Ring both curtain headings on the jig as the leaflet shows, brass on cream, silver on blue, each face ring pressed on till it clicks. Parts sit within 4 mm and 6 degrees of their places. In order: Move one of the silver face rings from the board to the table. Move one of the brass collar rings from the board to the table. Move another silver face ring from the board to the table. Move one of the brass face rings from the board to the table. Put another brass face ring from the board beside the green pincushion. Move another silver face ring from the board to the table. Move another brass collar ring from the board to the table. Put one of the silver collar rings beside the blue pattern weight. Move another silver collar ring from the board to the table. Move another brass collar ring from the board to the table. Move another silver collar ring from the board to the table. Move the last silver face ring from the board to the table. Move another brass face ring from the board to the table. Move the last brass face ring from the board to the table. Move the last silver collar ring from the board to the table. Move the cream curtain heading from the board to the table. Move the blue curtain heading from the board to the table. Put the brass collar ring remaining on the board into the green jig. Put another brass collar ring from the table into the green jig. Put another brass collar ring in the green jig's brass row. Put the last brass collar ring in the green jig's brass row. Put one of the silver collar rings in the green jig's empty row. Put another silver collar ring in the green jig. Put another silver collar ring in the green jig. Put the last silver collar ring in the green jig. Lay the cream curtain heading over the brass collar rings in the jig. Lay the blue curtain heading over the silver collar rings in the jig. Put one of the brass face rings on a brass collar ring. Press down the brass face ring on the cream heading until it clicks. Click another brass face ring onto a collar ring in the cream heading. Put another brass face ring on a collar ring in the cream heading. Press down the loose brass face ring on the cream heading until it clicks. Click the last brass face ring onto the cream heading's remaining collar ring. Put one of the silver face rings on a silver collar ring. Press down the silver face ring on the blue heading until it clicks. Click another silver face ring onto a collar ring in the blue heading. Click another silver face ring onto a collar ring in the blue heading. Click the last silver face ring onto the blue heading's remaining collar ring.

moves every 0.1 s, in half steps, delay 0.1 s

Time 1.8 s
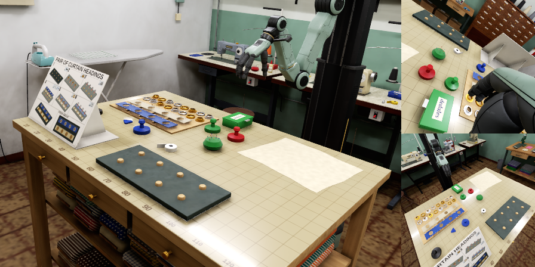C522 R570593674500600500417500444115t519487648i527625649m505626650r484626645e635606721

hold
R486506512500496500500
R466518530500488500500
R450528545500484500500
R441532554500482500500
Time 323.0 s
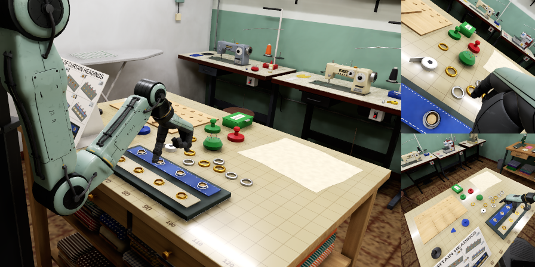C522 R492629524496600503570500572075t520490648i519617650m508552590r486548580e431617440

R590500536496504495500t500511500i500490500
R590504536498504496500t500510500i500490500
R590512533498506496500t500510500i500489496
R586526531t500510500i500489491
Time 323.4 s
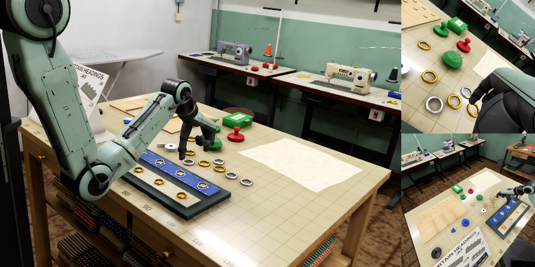C522 R512631532498600500572501569055t520503649i519603649m508552590r486548580e443613451

R582538530501504496500t500510496i501490486
R566540525t500511489i501495491
R547534517t501510484i501497492
R524520508501502498500t502508485i501498496
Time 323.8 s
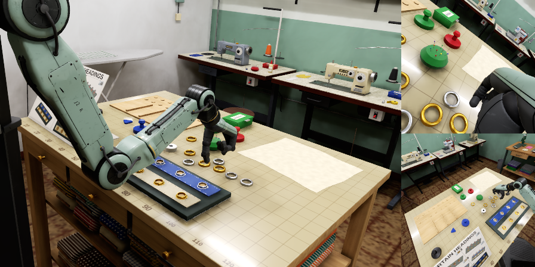C522 R527639537499600500573501568035t520518639i521592635m508552590r486548580e450610457

Rt500506500i501494494m500500499r500500499
Rt499498503i500499498m499500500r501500500
Rt500500497i500501500
R500506500i500502500r500500501
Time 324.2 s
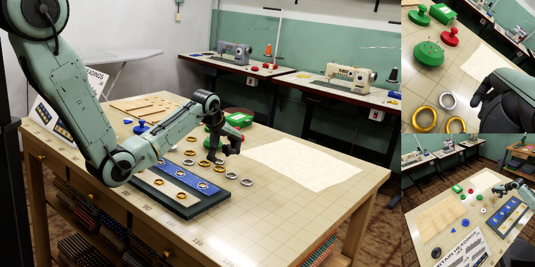C522 R528640537499600500574501567031t521521635i522590631m508552590r487548579e451610457

R497528500501500498500
R496550499t500500498
R497550498
R500538500t500500499
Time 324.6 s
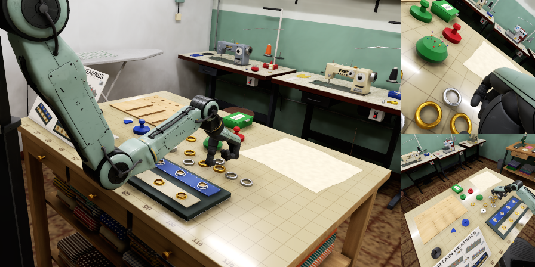C522 R527649537500600500574500567030t521522629i522590631m507552590r486548580e449611455

R500522500
hold
hold
Rt501501500i500498500
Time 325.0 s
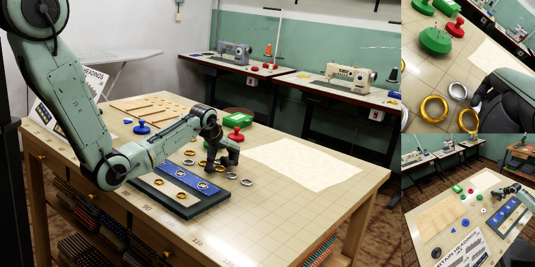C522 R528651537500600501574500567030t521522629i522590630m507552590r486548580e448611454

R500504500t501505500i501495500
R500504500498500499500
Ri500495501
Rt500503500i500496501
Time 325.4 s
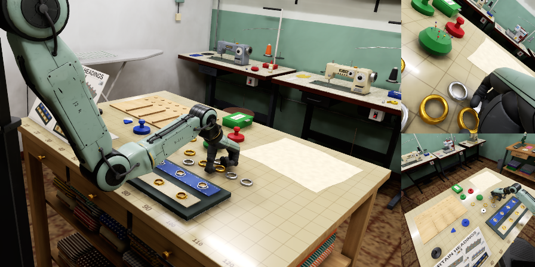C522 R528651537501600500574499567023t522527629i523586630m507552590r486548580e448611454

Rt500499500i499500500
Rt500501499i500498499m501500498r500501498
Rt500502499m501500496r500500496
Rt500504499i500496499
